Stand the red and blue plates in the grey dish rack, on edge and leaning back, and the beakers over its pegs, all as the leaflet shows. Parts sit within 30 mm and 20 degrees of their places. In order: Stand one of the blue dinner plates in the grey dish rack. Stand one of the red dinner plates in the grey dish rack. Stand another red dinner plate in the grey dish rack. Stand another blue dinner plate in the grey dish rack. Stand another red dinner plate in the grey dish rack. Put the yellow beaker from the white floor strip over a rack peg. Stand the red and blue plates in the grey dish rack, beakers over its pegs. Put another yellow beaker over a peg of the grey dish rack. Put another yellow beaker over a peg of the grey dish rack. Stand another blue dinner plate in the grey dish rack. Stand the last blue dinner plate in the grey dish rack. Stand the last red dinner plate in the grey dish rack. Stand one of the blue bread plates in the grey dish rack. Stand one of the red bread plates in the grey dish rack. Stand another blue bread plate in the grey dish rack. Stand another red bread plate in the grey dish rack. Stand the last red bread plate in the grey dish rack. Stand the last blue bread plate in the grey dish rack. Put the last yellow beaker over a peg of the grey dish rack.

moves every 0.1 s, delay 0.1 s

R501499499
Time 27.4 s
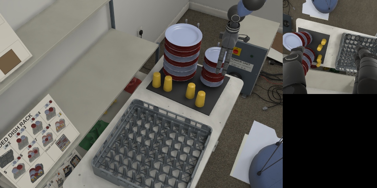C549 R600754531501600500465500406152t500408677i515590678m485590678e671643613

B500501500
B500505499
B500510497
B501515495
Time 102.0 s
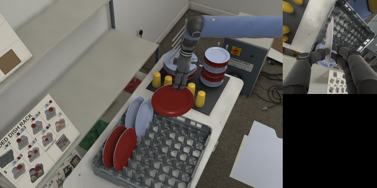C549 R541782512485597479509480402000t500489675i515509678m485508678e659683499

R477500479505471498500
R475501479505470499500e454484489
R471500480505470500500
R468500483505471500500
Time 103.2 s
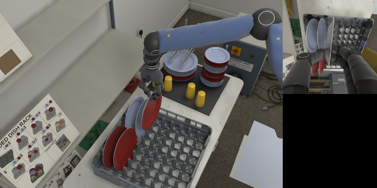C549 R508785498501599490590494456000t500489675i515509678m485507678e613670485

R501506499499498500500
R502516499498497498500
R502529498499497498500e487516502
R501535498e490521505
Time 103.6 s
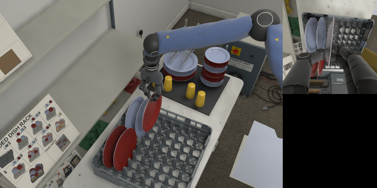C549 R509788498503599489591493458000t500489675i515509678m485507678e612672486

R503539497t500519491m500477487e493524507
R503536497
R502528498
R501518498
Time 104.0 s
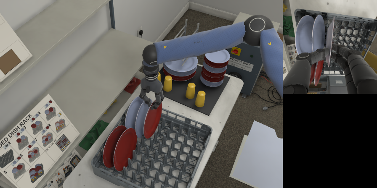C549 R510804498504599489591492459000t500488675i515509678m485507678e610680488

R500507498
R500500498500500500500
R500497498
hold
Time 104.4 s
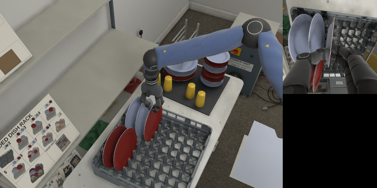C549 R510810498504599489591492459000t500488675i515509678m485507678e609683489

hold
hold
Rt500510496i500490495m500488494
R501498498t500501500i500499500m500499500
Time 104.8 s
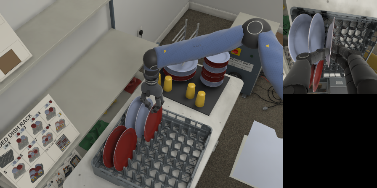C549 R510810498504599488591492459000t500488675i515509678m485507678e609683489

R502497497t500499500i500501500m500501500
R502494498t500497500i500502500m500502500
R501484499t500497499i500503499m500503499
R501475499t500492500i500510500m500511500
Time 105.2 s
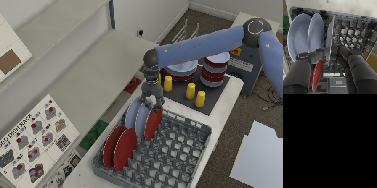C549 R510809497504599489591492459002t500486676i515511678m485510679e610683489

R500471499t500486501i500515500m500516500
R500475500t500489501
R500484500t500495501
R500494499t500499500
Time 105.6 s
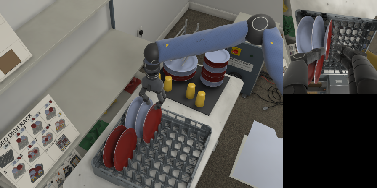C549 R510799498503599489591492459028t500473676i515524678m485523678e612677488

hold
hold
hold
hold
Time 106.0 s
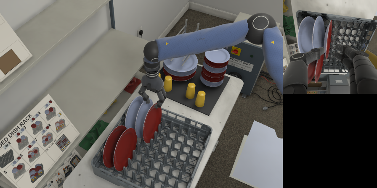C549 R510798498504599488591492459031t500472676i515526678m485526678e612677487

R508499504500499500500t500491500i500509500m500509500
R517501512500497500500t500483500i500517500m500517500
R528505522499496501500t500481500i500519500m500520500e520502508
R537508528499495501500
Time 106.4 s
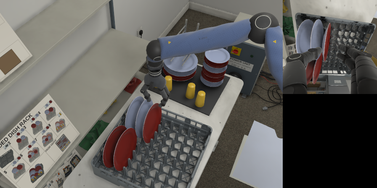C549 R515798502504599488592492462055t500460676i515538678m485538678e614677488

R546512533499495501500
R549516535499494501500e539520518
R551520536499494501500e540526519
R551522536499495501500e536522515
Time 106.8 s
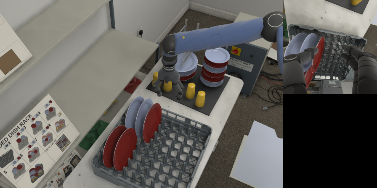C549 R534805516503599487595493470073t500452676i515547678m485547678e629680494

R551523535499495501500e534521512
R551523534499494501500e535527512
R552524533499493501500e532525510
R552524534499492501500e527519507
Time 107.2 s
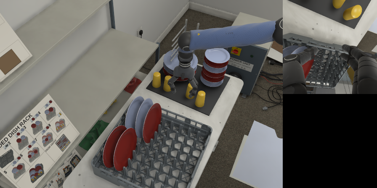C549 R555815532502599484597495478073t500452676i515547678m485548678e646689500

R550523535499490501500e525525507
R549523534498488502500e522528507
R546522531498487502500
R539517527498488502500
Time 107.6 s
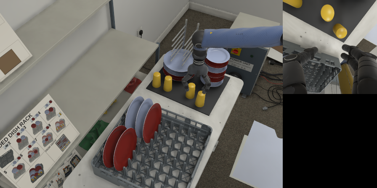C549 R576826547501598481600497493073t500452676i515547678m485548678e658698503

R528512519498490502500e503516503
R519507512499492501500e502518503
R509502505e499513502
R503500501
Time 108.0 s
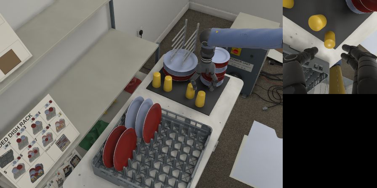C549 R587831555501598479600500507073t500452676i515547678m485548678e663703504

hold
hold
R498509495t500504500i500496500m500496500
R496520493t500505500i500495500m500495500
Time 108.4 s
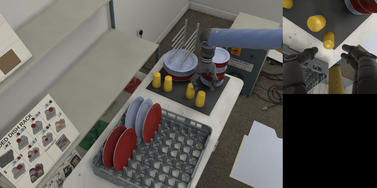C549 R587831555502598479600500507073t500452676i515547678m485548678e663704504

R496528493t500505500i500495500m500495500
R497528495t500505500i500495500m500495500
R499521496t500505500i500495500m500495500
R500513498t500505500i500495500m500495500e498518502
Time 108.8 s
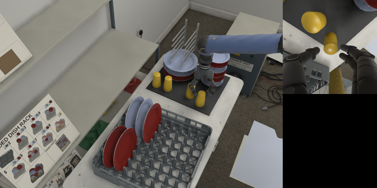C549 R586843553502598479600499507061t500458676i515541678m485541678e661710505

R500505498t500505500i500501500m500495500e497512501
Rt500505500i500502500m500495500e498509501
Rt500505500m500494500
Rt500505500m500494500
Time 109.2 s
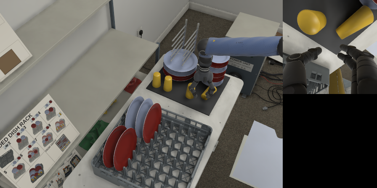C549 R586846553502598479600500507051t500464676i515540678m485536678e661714505

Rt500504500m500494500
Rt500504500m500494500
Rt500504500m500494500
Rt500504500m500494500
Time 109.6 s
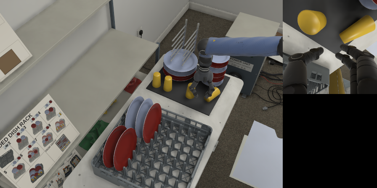C549 R586846553502598479600500507042t500470676i515540678m485528678e661714505

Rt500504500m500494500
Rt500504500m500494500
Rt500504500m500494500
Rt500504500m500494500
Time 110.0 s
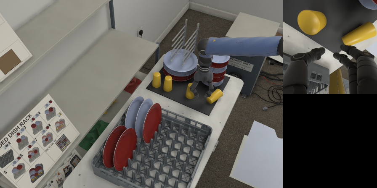C549 R586846553502598479600500507033t500475676i515540678m485521678e661714505

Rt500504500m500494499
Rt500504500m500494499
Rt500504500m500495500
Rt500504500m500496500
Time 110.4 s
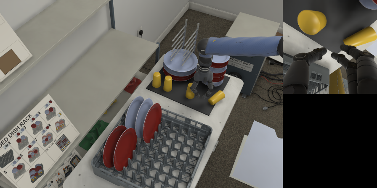C549 R586846553502598479600500507025t500480676i515540678m485514678e661714505

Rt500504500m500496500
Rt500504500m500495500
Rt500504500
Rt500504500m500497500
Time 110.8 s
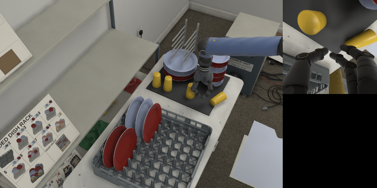C549 R586846553502598479600500507017t500485676i515540678m485509678e661714505

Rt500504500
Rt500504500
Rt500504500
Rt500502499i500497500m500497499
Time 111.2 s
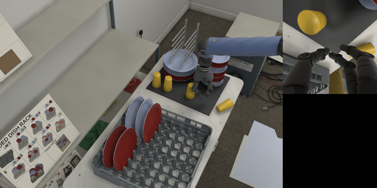C549 R586846553502598479600500507011t500490676i515540678m485507678e661714505

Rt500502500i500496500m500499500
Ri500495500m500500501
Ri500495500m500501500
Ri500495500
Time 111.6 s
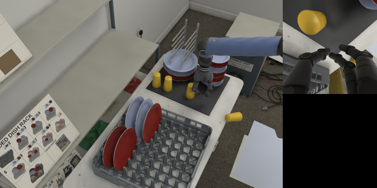C549 R586846553502598479600500507007t500492676i515536678m485507679e661714505

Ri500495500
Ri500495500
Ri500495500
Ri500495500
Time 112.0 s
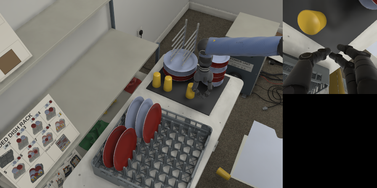C549 R586846553502598479600500507004t500492676i515530678m485507678e661714505

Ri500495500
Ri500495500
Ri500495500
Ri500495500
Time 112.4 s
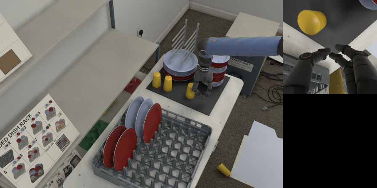C549 R586846553502598479600500507001t500492676i515524678m485507678e661714505

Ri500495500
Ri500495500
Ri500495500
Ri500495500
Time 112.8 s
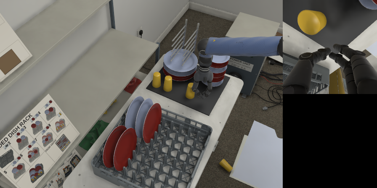C549 R586846553502598479600500507000t500492676i515518678m485507678e661714505

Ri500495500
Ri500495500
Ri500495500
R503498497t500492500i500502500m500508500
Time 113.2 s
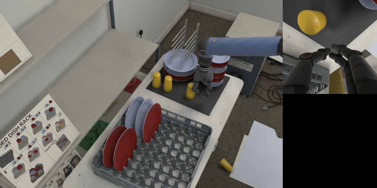C549 R586846553502598479600500507000t500492676i515512678m485507678e661714505

R511496492502498500500t500483500i500512500m500516500
R521494485504496500500t500477500i500520500m500522500
R535492476506495499500t500474500i500525500m500525500
R545492470508493498500t500474500i500527500m500527500e553489493
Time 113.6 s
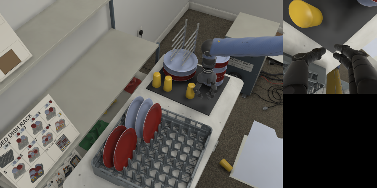C549 R592845549503599483599499511031t500472677i515526678m485525678e669712505

R553493466509492498500t500477500i500524500m500525500e561490489
R556495464510492498500m500516500e567495485
R558499463510492498500e568502482
R559503464510492498500e567509479
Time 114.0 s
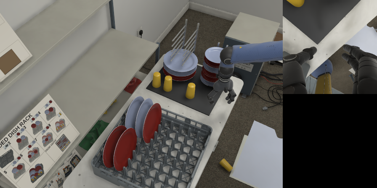C549 R615843536506600498598494521083t500446677i515552678m485552678e696708500

R559510466511493498500e566514476
R558517468511495499500e564520473
R555526472511496500500e560525471
R552535477511498500500e555530470
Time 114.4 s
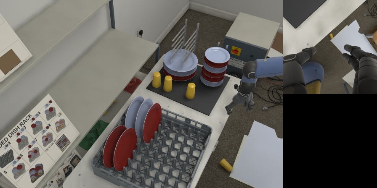C549 R640849523507599515595489529085t500445677i515553678m485553678e724713490

R545544483510500501500e543530474
R539552489509502502500e530523480
R529559497508504504500e515519488
R522562503507504505500e502515498
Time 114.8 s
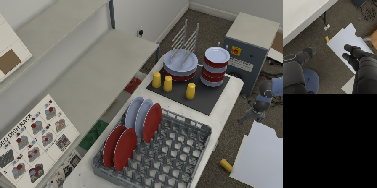C549 R658869518505596528595487527085t500445677i515553678m485553678e742724480

R518564507507503505500
R515562508508502506500
R513557507507500506500
R511551507507498506500e483519510
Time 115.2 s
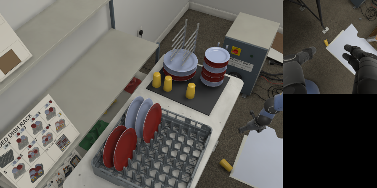C549 R664896521501593537597491522086t500445677i515553678m485553678e739730482

R508548508507496506500
R507548509507495506500
R507548509507493507500
R506547509508492507500
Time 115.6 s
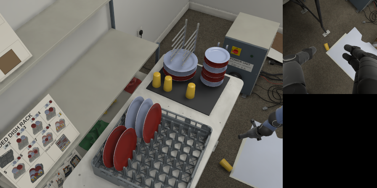C549 R668917525492589545596495526086t500445677i515553678m485553678e730739486

R505547509509491507500e475545505
R504547509509490506500
R504545510508489506500
R502543510508487506500
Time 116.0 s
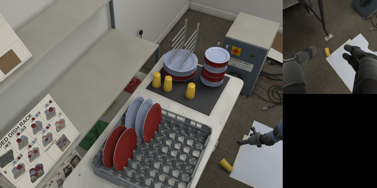C549 R670938529480583553593499538086t500445677i515553678m485553678e720755489

R502543510509487506500
R501542509509487506500
R500540509509487506500
R498535508508487505500
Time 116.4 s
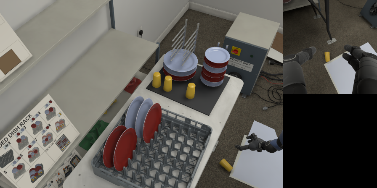C549 R672956534464574556584501553086t500445677i515553678m485553678e709777487

R497528506507489504500e490556473
R497518504505493503500e499541476
R499508500
R497501500501499501500
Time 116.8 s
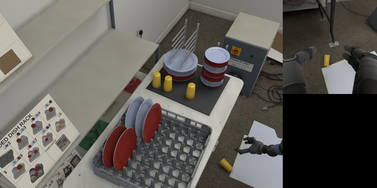C549 R672966536453568556577500564086t500445677i515553678m485553678e705797478

hold
R498499499
hold
hold
hold
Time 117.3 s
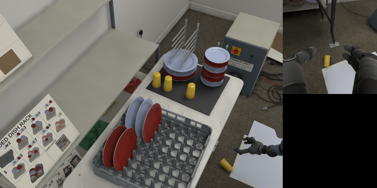C549 R671967536452567556577500564086t500445677i515553678m485553678e705798477

R498499500
hold
R499498499
hold
hold
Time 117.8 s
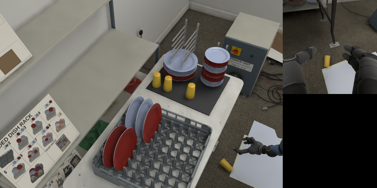C549 R671967536452568556577500564086t500445677i515553678m485553678e704799477

R500500500
R500504500e499511497
R500509499e499516498
R500513499e499520499
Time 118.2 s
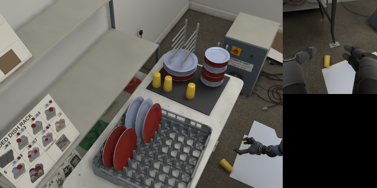C549 R671969536452568556577500564086t500445677i515553678m485553678e704800477

R500516500e499523498
R500520499e498527496
R500524499e496532494
R499522500e497530495
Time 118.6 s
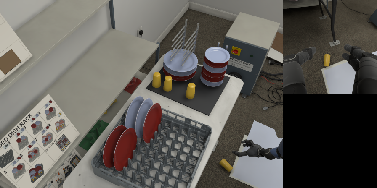C549 R671977536452568556577500564086t500445677i515553678m485553678e704808476

R500519500e498526497
R501518499e499524498
R500519499e499525498
R500519499e499526498
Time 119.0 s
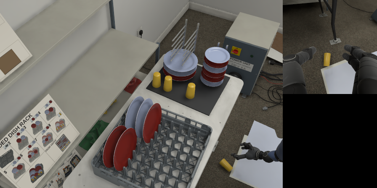C549 R671987536452568556577500564086t500445677i515553678m485553678e704817476

R500520500e499527497
R500519499e499526498
R500519499e498526498
R500518500e499525498
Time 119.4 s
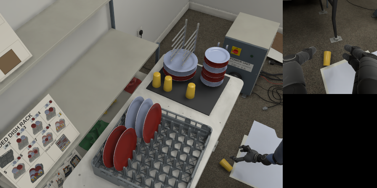C549 R671996536452567556577500564086t500445677i515553678m485553678e704827476

R499520500e498527497
R500520499e499526497
R500518499e499525498
R501519500e499526497
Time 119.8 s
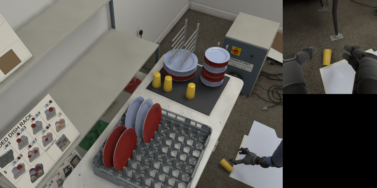C549 R671999536452568556577500564086t500445677i515553678m485553678e704836476

R500519500e498526498
R500519499e498526498
R500517499e499524498
R500518499e499525497
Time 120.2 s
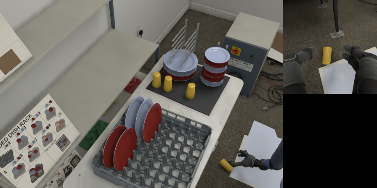C549 R671999536452567556577500564086t500445677i515553678m485553678e704844476

R500519500e498526497
R500519500e498525498
R500518500e499525498
R500518500e499525498
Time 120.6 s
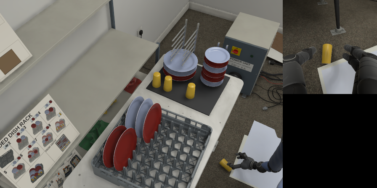C549 R671999536452568556577500564086t500445677i515553678m485553678e703853476

R500518499e499525498
R500518499e499525498
R500518500e499524498
R499516500e500522500
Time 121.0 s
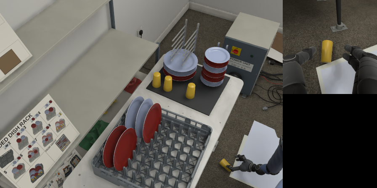C549 R671999536452567556577500564086t500445677i515553678m485553678e704862476

R499511500e501517501
R500506500e500512500
hold
hold
